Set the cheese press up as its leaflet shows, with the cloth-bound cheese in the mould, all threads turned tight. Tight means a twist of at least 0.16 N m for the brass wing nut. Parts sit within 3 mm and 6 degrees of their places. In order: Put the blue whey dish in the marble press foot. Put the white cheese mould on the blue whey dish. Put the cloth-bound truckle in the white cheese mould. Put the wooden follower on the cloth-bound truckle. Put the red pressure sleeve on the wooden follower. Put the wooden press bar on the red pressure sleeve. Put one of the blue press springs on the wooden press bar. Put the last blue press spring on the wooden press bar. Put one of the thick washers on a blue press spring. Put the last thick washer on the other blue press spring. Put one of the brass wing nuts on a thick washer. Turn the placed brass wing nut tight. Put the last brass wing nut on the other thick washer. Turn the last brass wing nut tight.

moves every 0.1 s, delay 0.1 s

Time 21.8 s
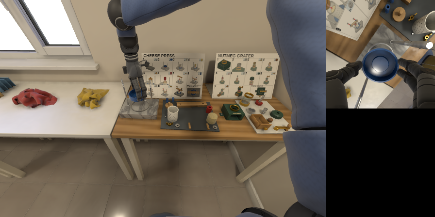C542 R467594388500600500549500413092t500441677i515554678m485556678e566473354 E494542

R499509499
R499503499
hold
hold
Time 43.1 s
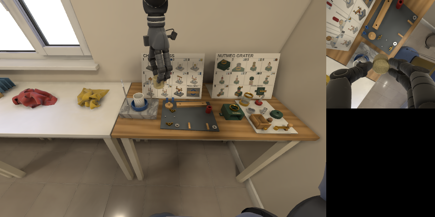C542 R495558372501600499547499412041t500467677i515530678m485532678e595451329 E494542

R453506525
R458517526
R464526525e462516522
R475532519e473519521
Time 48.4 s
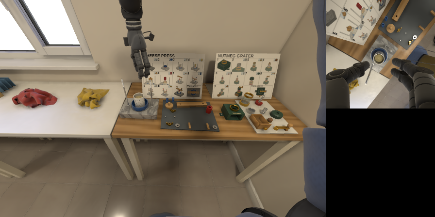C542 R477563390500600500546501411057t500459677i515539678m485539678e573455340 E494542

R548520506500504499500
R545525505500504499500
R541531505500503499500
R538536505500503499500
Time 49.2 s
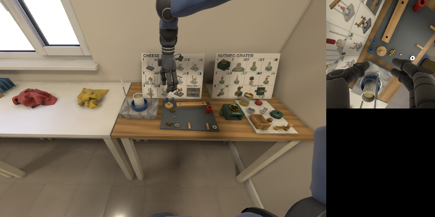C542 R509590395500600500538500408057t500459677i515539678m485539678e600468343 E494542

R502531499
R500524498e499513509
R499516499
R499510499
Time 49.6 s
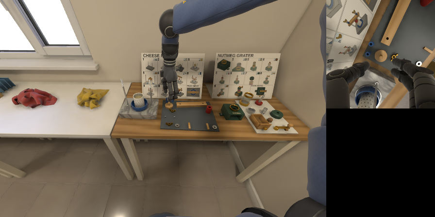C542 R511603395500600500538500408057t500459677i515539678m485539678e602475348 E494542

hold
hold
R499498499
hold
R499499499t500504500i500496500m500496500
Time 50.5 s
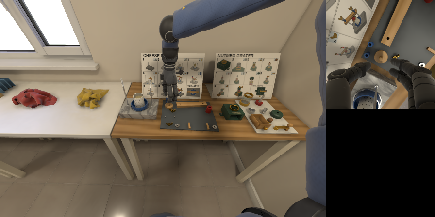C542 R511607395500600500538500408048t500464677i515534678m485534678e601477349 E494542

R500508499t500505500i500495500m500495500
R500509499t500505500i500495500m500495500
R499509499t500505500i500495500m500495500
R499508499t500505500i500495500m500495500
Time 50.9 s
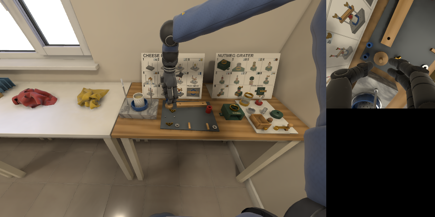C542 R511611395500600500538500408036t500470677i515528678m485529678e601480351 E494542

R499507499t500505500i500495500m500495500
R499507499t500505500i500495500m500495500
R499506499t500505500i500495500m500495500
R499505499t500505500i500495500m500495500
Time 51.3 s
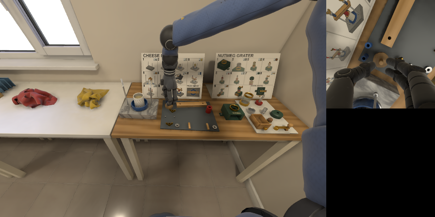C542 R511614395500600500538500408024t500477677i515523678m485523678e601482352 E494542

R499503499t500505500i500495500m500495500
R499502499t500505500i500495500m500495500
Rt500505500i500495500m500495500
Rt500505500i500495500m500495500
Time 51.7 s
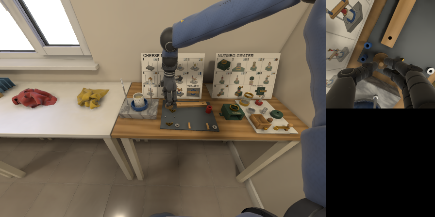C542 R511616395500600500538500408012t500483677i515517678m485517678e601483353 E494542

Rt500505500i500495500m500495500
Rt500500499i500499500m500495500
Rt500499500m500495500
Rm500495500
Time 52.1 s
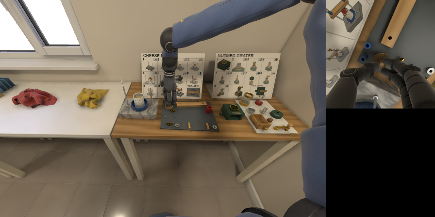C542 R511616395500600500538500408006t500485677i515515679m485511678e601484353 E494542

Rt500505499i500496499m500499499
Rt500507497i500495498m500499498
Rt500507498
Ri500494498m500499499
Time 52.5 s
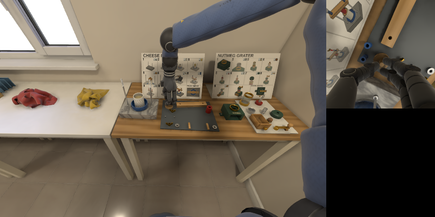C542 R511616395500600500538500408002t500487676i515514678m485508677e601484353 E494542

hold
hold
R499489499t500504498e500493496
R499479499
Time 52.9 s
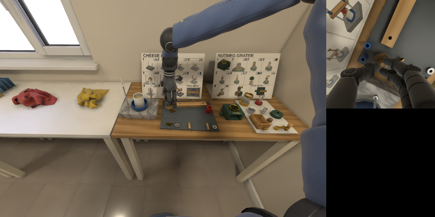C542 R511616395500600500538500408001t500487676i515515679m485508676e601483353 E494542

R499466498501500500500
R500457498
R499448499e502476483
R496445501e497474482
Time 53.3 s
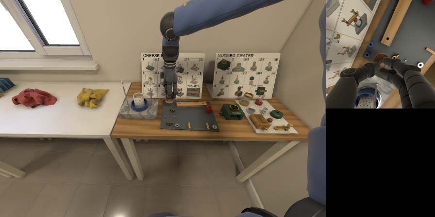C542 R511601395500600501538501408001t500487676i515515679m485508676e602476348 E494542

R486448507e485476488
R474455513499499499500e472481496
R463462518499498499500e460485502
R457468517500497499500e456488503
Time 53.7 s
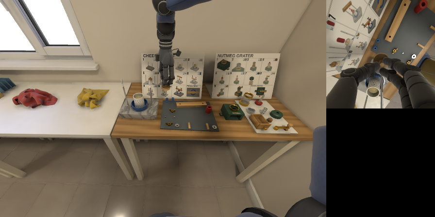C542 R504581399500600500539500408001t500487676i515515679m485508676e597466343 E494542

R453471511501496500500e455489502
R451473503501496500500e456490501
R451478491500497500500e460492500
R452484480500497500500
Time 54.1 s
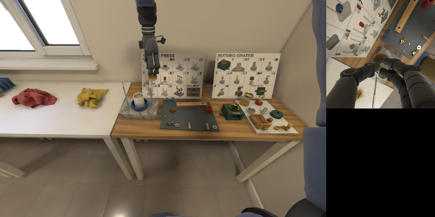C542 R484569403500600500544500410001t500487676i515515679m485507676e578460343 E494542

R456494469500497500500
R463503464501498500500
R477519472
R489530484500499501500
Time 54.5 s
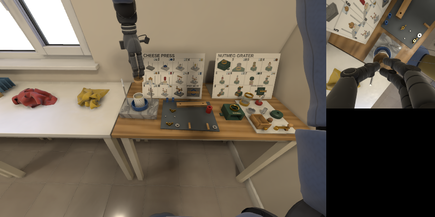C542 R468568391501600501547501412001t500487676i515515679m485507676e566458342 E494542

R497533494e501517515
R499527498
R499518498
R499510498
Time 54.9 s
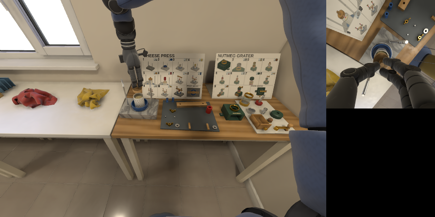C542 R466581388500600500547500412001t500487676i515515679m485507676e565464347 E494542

R499504498
hold
hold
hold
R499500500499500499500
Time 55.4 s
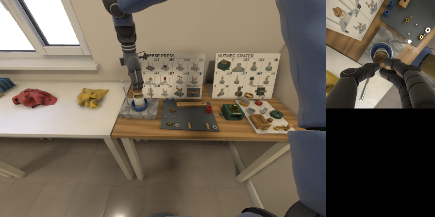C542 R466583388500600501547501412001t500487676i515515679m485507676e565465349 E494542

R498502500498500498500
R498504500498500497500
R498504500498500497500
R499503499
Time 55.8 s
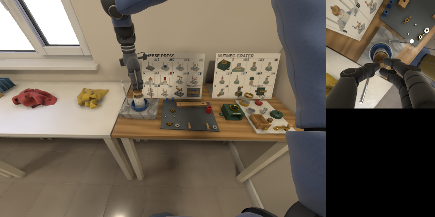C542 R466584389502600498547497412001t500487676i515515679m485507676e562466349 E494542

R499504498500500499500
R500504499
R499504499
R499504499
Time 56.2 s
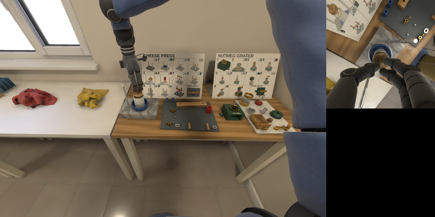C542 R466587389504600497547496412001t500487676i515515679m485507676e560467350 E494542

R499505498
R499505498
R499504499t500503499i500493497
R499504499
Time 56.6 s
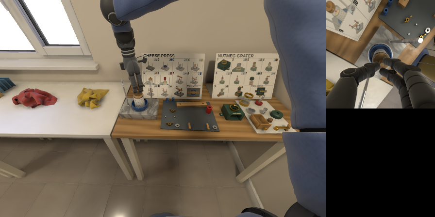C542 R466589389504600497547496412001t500487676i515515679m485507676e560468351 E494542

R499504499
R499504499
R499504499
R500504499
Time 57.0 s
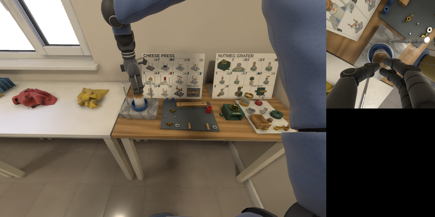C542 R466591389504600497547496412002t500487676i515514678m485507676e560470352 E494542

R500504499
R499503499
hold
hold
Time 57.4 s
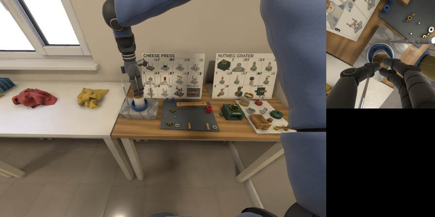C542 R466593389504600497547496412001t500487676i515514678m485507676e560471353 E494542

Rt500502499i500495498
R499499499t500501500i500498500
R499498499t500499500i500501500m500501500
R499496499t500498500i500502500m500503500
R499490499501500502500t500496500i500503500m500504500
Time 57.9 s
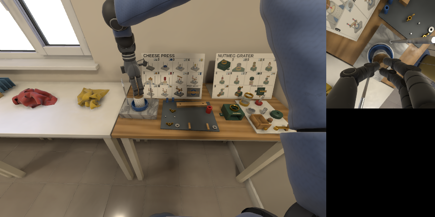C542 R466593389504600497547496412003t500486677i515516679m485508676e560471353 E494542

R500481498502500503500t500496500i500504500m500505500e513492493
R501469498502500503500t500488500i500511500m500514501e511486489
R501460498t500481500i500518500m500522502e509482486
R508455499t500480500i500519500m500523502e512480484
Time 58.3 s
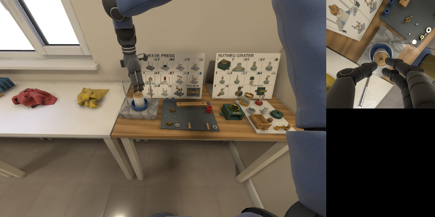C542 R466583389500600500547499412020t500478677i515523678m485518677e564467349 E494542

R518455498500500500500t500486500i500512500m500517501e518479482
R532462498e529482482
R543473497e537487483
R550484497
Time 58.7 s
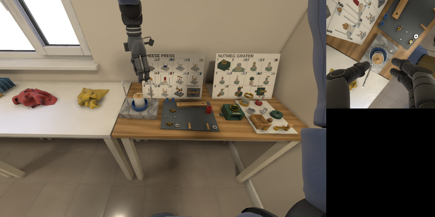C542 R477567388500600500547500412055t500460677i515538679m485538678e573458342 E494542

R552491497
R552498497
R552502496e543502488
R552505496e542504487
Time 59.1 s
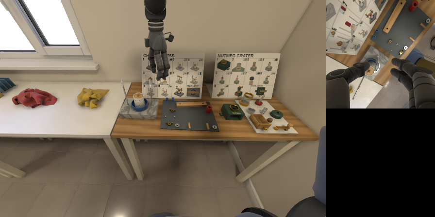C542 R499564387499600500547500412056t500460677i515538679m485538678e592456336 E494542

R551507496e542507488
R551511497e541511489
R551514497e540512489
R550516497e539514489
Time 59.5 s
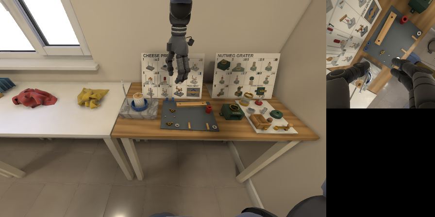C542 R521568386499600500547500412056t500460677i515538679m485538678e611458330 E494542

R548517496e538515489
R547519496e538517489
R547521497e537518490
R546524497500501499500e535520490
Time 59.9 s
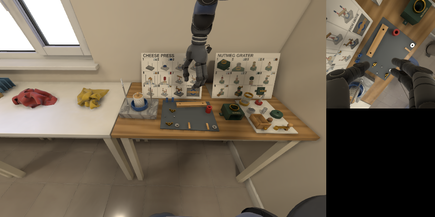C542 R542577385499600499547500412056t500460677i515538679m485538678e628465324 E494542

R544526497e534522490
R542529496e532523491
R539530497e529523493
R532530497e524522495
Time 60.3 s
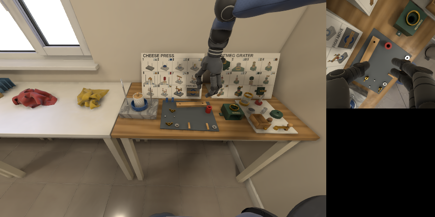C542 R560589384499600499547500412056t500460677i515538679m485538678e642473320 E494542

R525529498
R517524498
R511520498
R507514498
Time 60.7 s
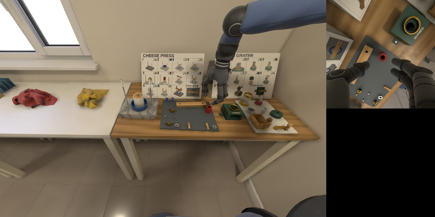C542 R570601384500600499547499411056t500460677i515538679m485538678e650482318 E494542

R504508499e507514503
R501503499
hold
hold
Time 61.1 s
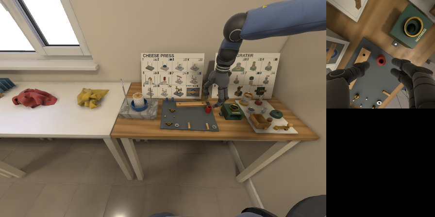C542 R572605383500600499547499412056t500460677i515538679m485538678e653486319 E494542

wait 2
R499504499501500500500t500504500i500495500m500495500
R499511499t500505500i500494500
R499515499t500505500i500494500m500495500
R499515499t500505500i500494500m500494500
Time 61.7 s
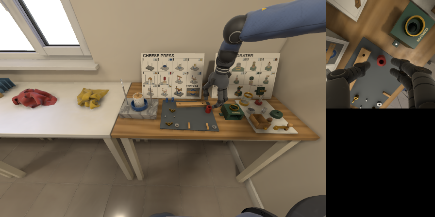C542 R572607384500600500546500411050t500463677i515535679m485535678e653487320 E494542

R499514498t500505500i500494500m500494500e506517506
R499513498t500505500i500494500m500494500e508523507
R499510499t500505500i500494500m500494500e507520506
R499506500t500505500i500494500m500494500
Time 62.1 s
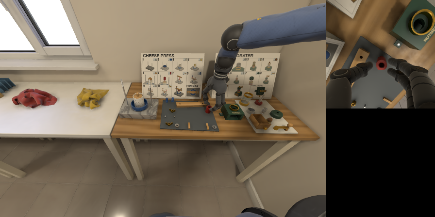C542 R572614383500600500547500411037t500469677i515528678m485529678e655493322 E494542

R499502499t500505500i500494500m500494500
Rt500505500i500494500m500494500
Rt500505500i500494500m500494500
Rt500501500i500494500m500499500
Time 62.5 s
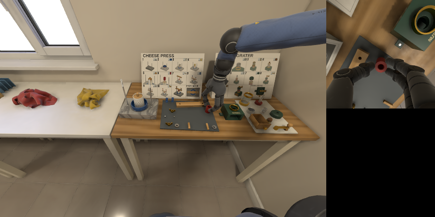C542 R572616383500600500547500411025t500475677i515521679m485522678e655496323 E494542

R500499499t500503499i500498499m500498499
Rt500506498i500496498m500496498
Rt500510496i500495497m500493497
Rt500509497m500494498
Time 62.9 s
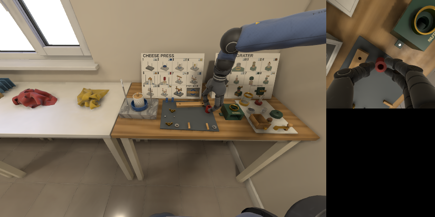C542 R572616383500600500547500411023t500475677i515519679m485521678e655496323 E494542

R499497499t500509497i500494498m500494498
R498490499i500493498m500493498
R496480499
R491469499
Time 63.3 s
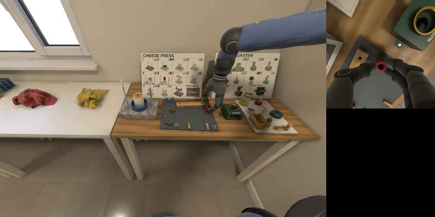C542 R572615383500600500547500411022t500476676i515519678m485521678e655495323 E494542

R484462500e490481498
R475458500e483475501
R468456500e478474504
R464457501e475476507
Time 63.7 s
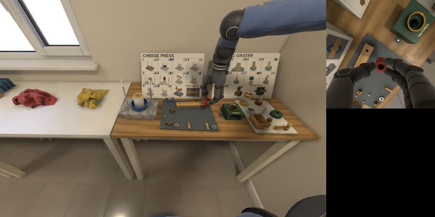C542 R566601384500600501547500411021t500476676i515519678m485521678e651487322 E494542

R462460501e473477509
R459462501e470477510
R457464501e468478510
R455466501e463471505
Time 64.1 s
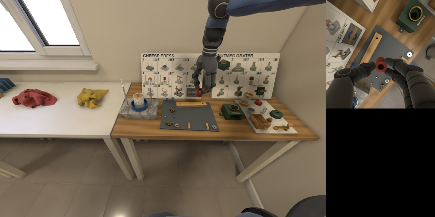C542 R550584384500600500546500411021t500476676i515519678m485521678e639476325 E494542

R454469501e459466501
R453470501500499500500e459471503
R452472501e462481508
R451474501e463486510
